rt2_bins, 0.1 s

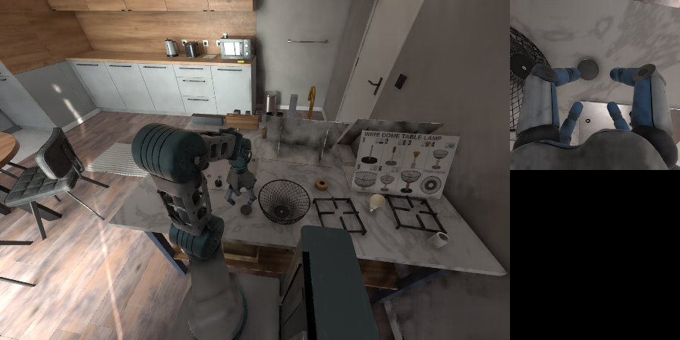R 68 -401 952, 0 -1 -100, 78 -62 1, 76, tips 0 -47 158, 48 0 157, 0 47 157, -47 0 157. Base. Head -83 43. Camera -50 81 1565, 9 -73 -68, -99 -12 0

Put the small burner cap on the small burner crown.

0 127 131 125 128 128 127 134 128 128 128 128 128 128 128 128 128 128 128 128 128 128 128 128 128
